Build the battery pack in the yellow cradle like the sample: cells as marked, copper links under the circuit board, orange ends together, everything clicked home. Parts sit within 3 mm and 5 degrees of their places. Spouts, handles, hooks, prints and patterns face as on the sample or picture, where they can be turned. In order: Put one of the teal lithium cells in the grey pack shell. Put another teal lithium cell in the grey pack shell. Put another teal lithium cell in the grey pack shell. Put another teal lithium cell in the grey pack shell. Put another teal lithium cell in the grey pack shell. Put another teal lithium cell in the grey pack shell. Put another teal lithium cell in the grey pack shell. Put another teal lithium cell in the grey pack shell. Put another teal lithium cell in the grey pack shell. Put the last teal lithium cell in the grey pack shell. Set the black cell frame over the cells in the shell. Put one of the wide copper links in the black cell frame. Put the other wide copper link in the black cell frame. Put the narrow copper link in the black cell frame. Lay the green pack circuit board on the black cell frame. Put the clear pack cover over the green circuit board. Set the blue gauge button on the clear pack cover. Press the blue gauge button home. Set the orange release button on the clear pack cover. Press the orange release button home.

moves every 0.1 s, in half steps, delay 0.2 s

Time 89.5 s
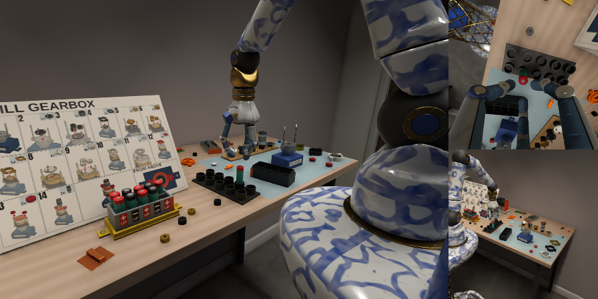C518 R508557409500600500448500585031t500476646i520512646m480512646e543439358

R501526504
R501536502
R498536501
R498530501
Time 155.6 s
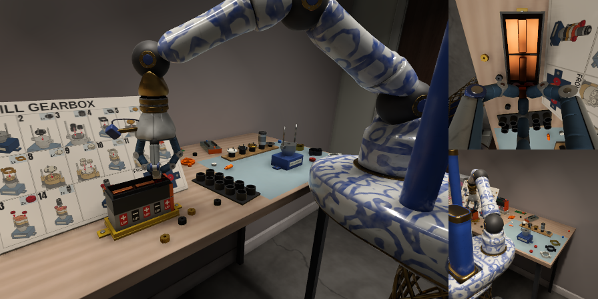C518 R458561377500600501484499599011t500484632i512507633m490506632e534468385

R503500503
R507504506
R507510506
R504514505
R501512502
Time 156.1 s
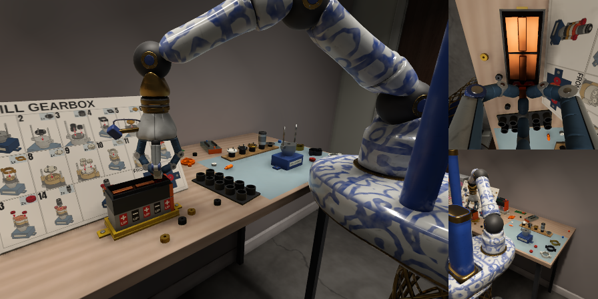C518 R459562377500600500484500599011t500484632i512507633m490506632e534468385

R501508502
R500504500
Rt500504497i497495497
Rm501499500
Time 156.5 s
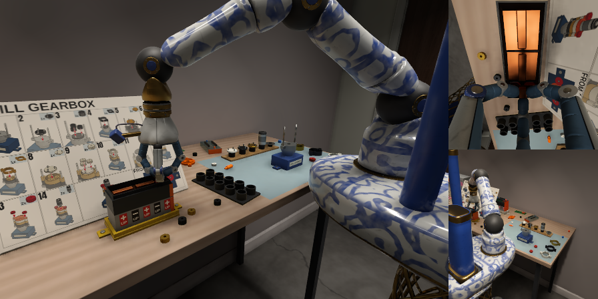C518 R459564378500600500484500599011t500484632i512507633m491505631e534468386

Ri496494496m501499499
R500500500
Rm501499500
hold
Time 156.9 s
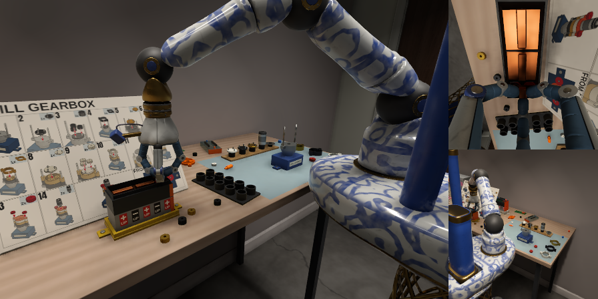C518 R459564378500600500484499599011t500484632i512507633m491505631e534468386

hold
Ri497495497
Rt500502499i499498499
Rt500499500i501500500m499500500
Ri501501500m499501500
Rt500498500i502501500m498501500
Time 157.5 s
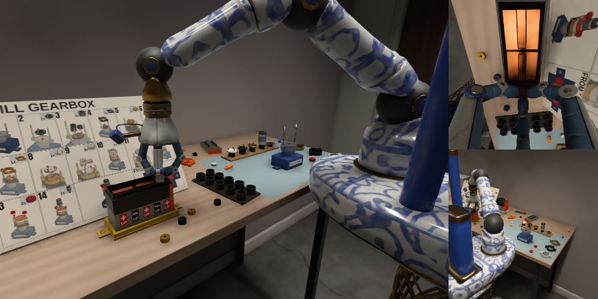C518 R459564378500600500484500599011t500484632i512507633m491505631e534468386

Rt500497500i502501500m497502500
Ri502501500m497502500
Rt500499500
Ri501501500
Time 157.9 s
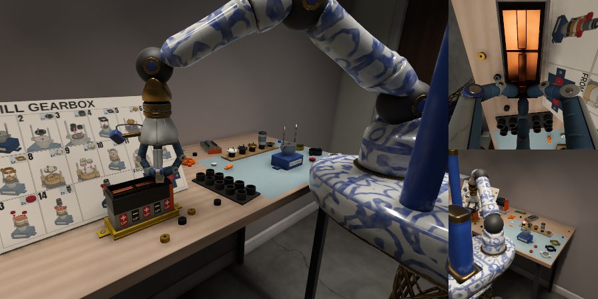C518 R459564378500600500484500599015t500481632i514508633m489506630e534468386

hold
hold
hold
hold
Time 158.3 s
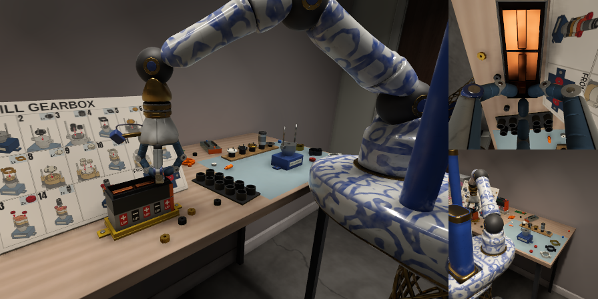C518 R459564378500600500484500599018t500481632i515509633m487507630e534468386

hold
hold
R500494500
R499490496
R493492492i501500500m498501501
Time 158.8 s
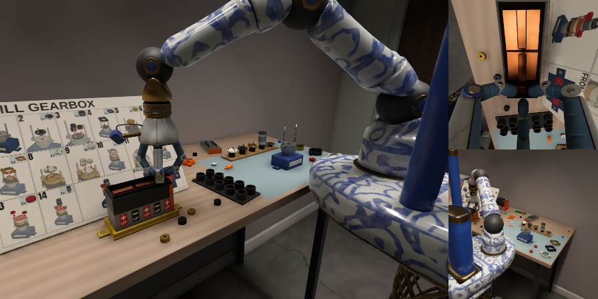C518 R459564378500600500484500599018t500481632i515509633m487507630e534468386

R489496489m497501502
R487500488m497502502
R489504489m498501501
R493504494497500499500
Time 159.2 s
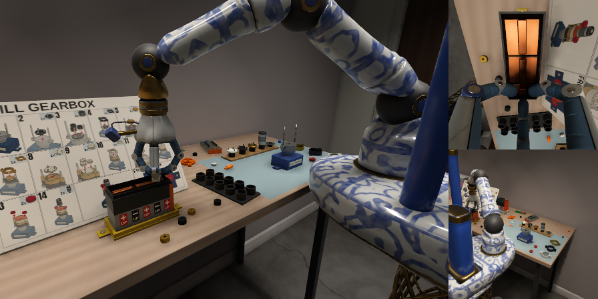C518 R457562376500600500484500599020t500481632i515509633m485508632e534469385

hold
hold
hold
R500500500501500502500t500505500i496498500m504498500
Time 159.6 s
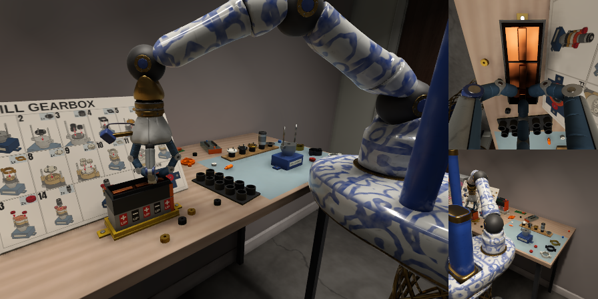C518 R456563375500600499484501599021t500481632i516509633m484509632e532471385

R500502500
R502502499t500505500i496497500m504498500
R503502501t500504500i496497500m504498500
Rt500504500i496497500m504498500
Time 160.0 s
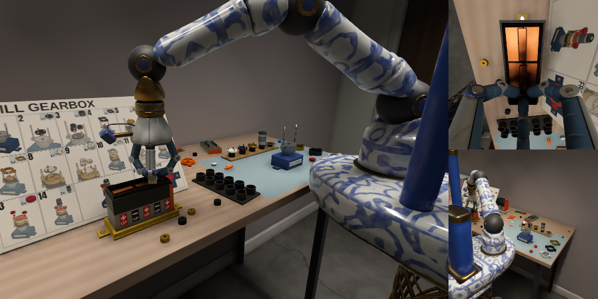C518 R456563375499600500484500599014t500485632i513507633m487508632e532471384

R503500503t500504500i495498500m504498500
R506500504t500504500i495498500m504497500
R506500504t500504500i495498500m504497500
R504500505t500499500i500500499m504497500
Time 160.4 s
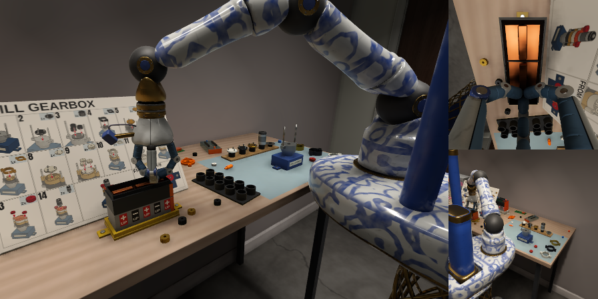C518 R457564375499600500484500599004t500490633i508505633m491505632e533470385

R504498505t500501499i497498498m502499499
R505494502t500505497i493496495m505497496
R503488501t500506497i491495494m506497495
R503484501t500506496i491495493m507496494
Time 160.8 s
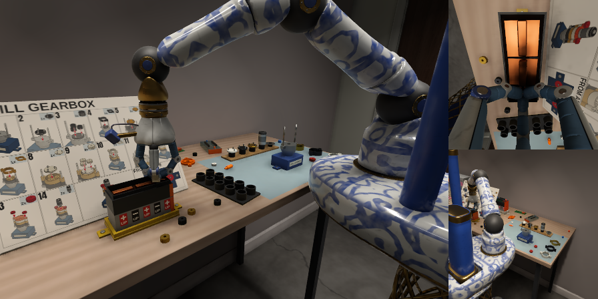C518 R457563376499600500484500599001t500491633i508504633m494503633e533469385

R503482501t500506496i491495493m508495494
R503488501t500507495i490495492m509495493
hold
Rm508495493
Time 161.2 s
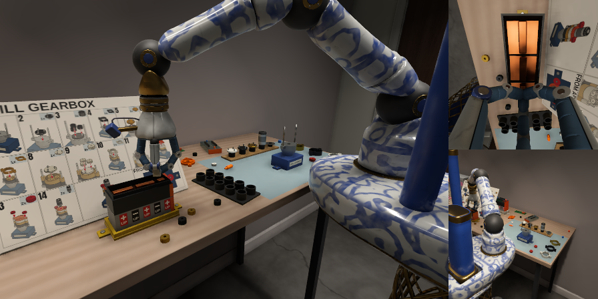C518 R458560376499600500484500599000t500492632i506503633m494504632e534468385

Rt500505497i492496494m506496495
R500498500t500502499i497498498m501498498
R500492500i498498498
R500482500
R500468500t500502499
R500462500
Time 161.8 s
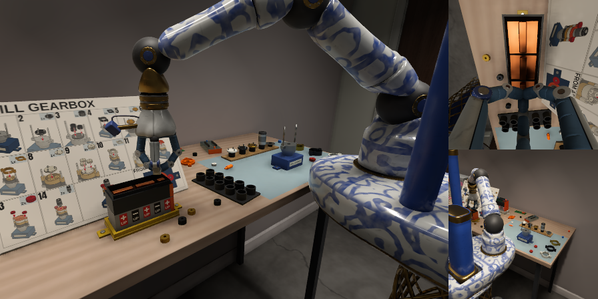C518 R458559376499600500484500599000t500492632i506503633m493504632e535467385

R500468500502500499500
R500478500
R500488500
hold
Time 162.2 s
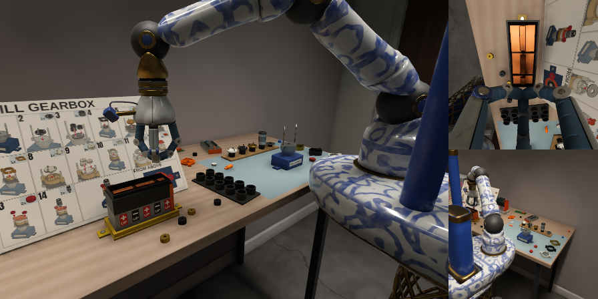C518 R458552376500600500484500599000t500492632i506503633m493504632e536465385

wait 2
B500501500
B499506500
B498512500
B498518500
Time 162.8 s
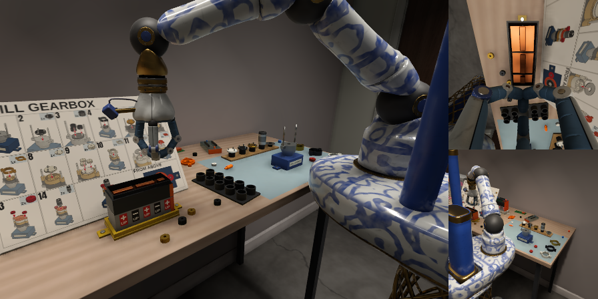C518 R458551376500600500484500599000t500492632i506503633m493504632e536465385

B497524500
B497529500
B496534500
Rm503498499 B496537500
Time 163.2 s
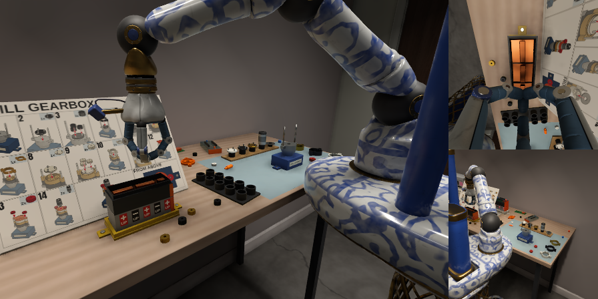C518 R452551372500600500484500599000t500492632i506503633m493504632e530465380

B495539499
Rm503498498 B495540499
B495540500
B495539500
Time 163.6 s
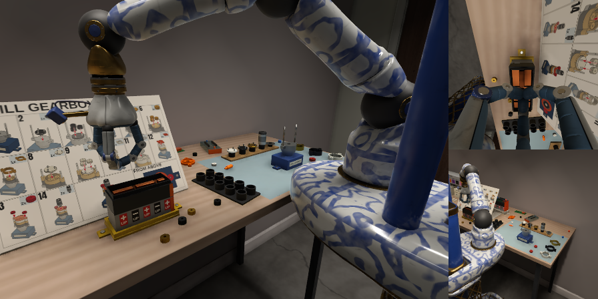C518 R439551362500600500484500599000t500492633i507503633m493504633e518465371

B496537500
B496535500
B496531500
B497526499
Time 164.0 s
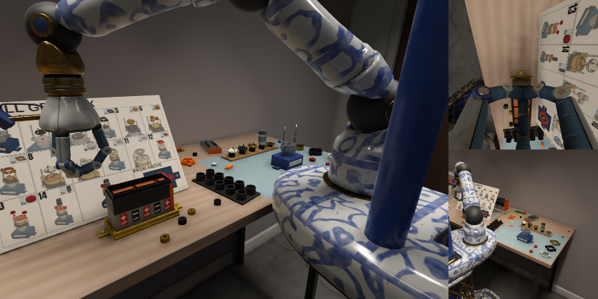C518 R426551351500600501484499599000t500492633i507503633m493504633e504465360

B498521500
B498516500
B499509500
hold
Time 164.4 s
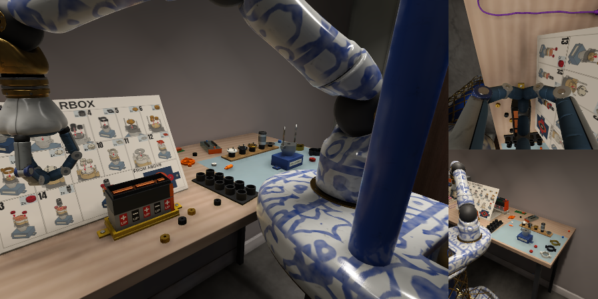C518 R416551344500600500484499599000t500492633i507503633m493504633e495465353

hold
hold
Ri496498498
hold
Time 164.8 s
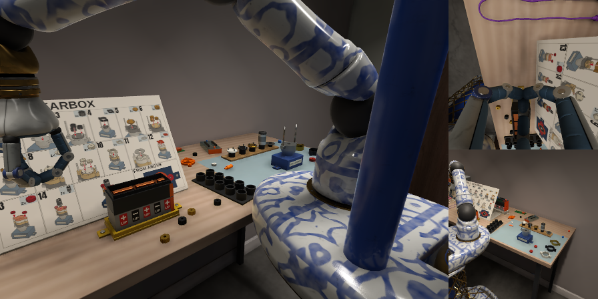C518 R415551343500600500484500599000t500492633i507503633m493504633e493465352

Ri496498497
Ri496498497
hold
Ri497498497
hold
R503500503
R508498510500498500500
R516496519501496502500
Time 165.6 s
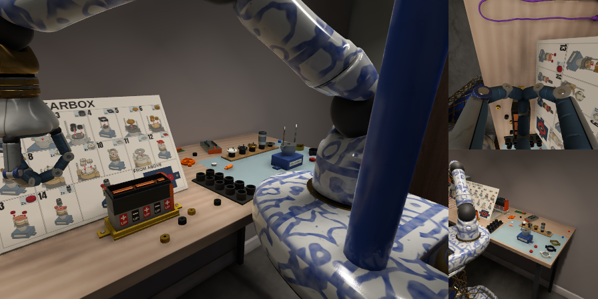C518 R415551343500600500484500599000t500492633i506503633m493504633e493465352

R531494535503494501500
R545492553503490501500
R559490573503484503500i496498498
R570488584506478504500
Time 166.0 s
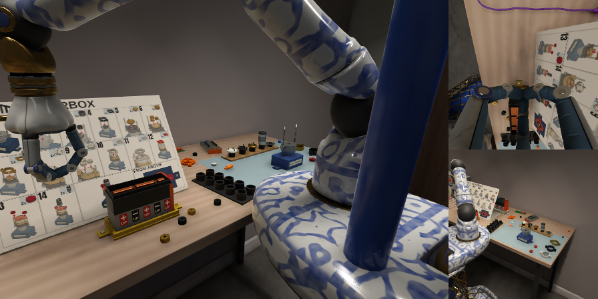C518 R420550349499600501481498598000t500492633i506504633m493504633e496461353

R576486590509474505500
R578488594509472505500i496498497
R578488594508470503500
R579488596510468503500i497498497
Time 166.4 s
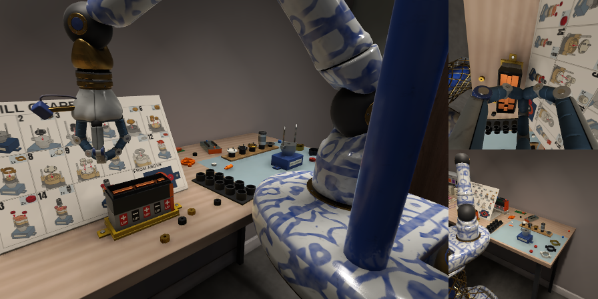C518 R435548367494600505464493593000t500492633i506503633m493504633e510449360

R577488597512468504500
R575488597514466503500
R573490598513464501500
R570492601513464501500
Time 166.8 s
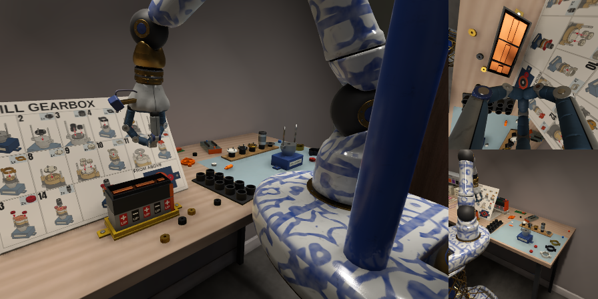C518 R452545388488599510443485581000t500492633i506504633m493504633e525440366

R563494604516464502500
R556498609518462502500
R543504614517462500500
R529510617517462500500i496498497
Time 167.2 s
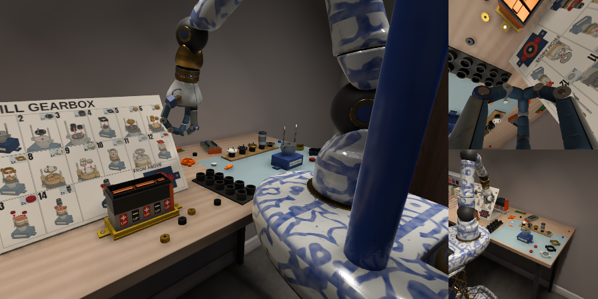C518 R467544411482597517424475560000t500492633i506504633m493504633e537436369

R512516618518462502500
R498520619520464501500
R482524619521464498500
R468530616521466498500
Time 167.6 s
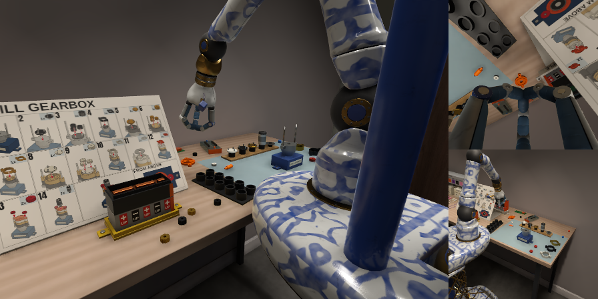C518 R472546437476594523411469533000t500492633i506504633m493504633e538437377

R458534611520466501500
R452536607520468501500
R447538605519470499500
R443542602519472499500
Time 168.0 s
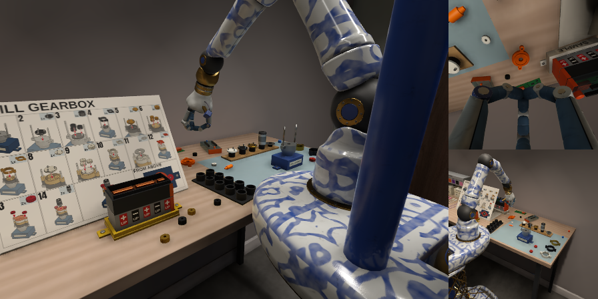C518 R466553462470591528406468505000t500492633i506504633m493504633e531446394

R438546600519474499500
R438548593517478500500
R441550584515480500500
R449550572513484501500
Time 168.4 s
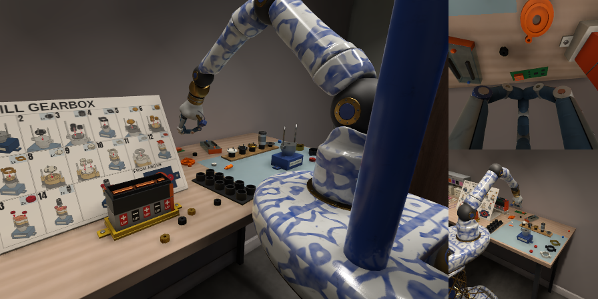C518 R454563485466588533406471481000t500492633i506504633m493504633e525461412

R460548550511488500500
R471544531508492499500
R482534514504496500500
R491520504
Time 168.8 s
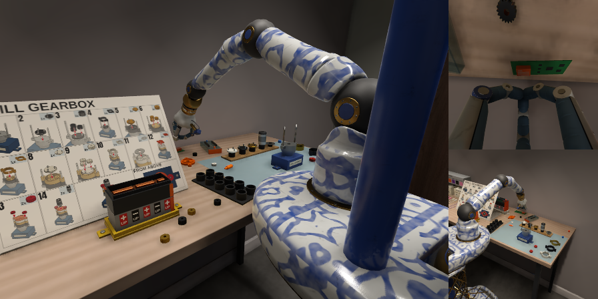C518 R445573499463586536409474469000t500492633i506504633m493504633e519480423

R496508500
hold
hold
hold
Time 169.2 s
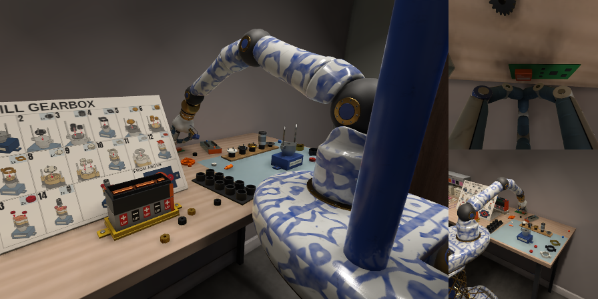C518 R443577500462585537409474467000t500492633i506504633m493504633e517485424

R500506500
R498514501501498502500
R496520501
R498522501
R498518501
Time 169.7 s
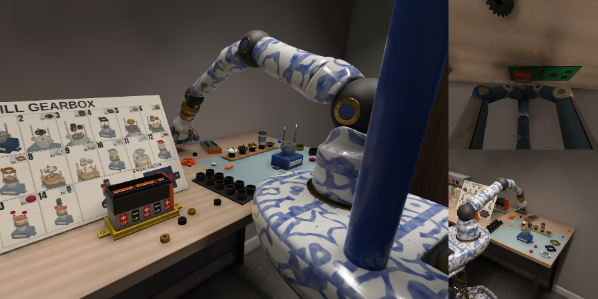C518 R443579500462585537409474467000t500492633i506504633m493504633e517486425

R500514500
hold
hold
Rt500504497i493496495m506497496
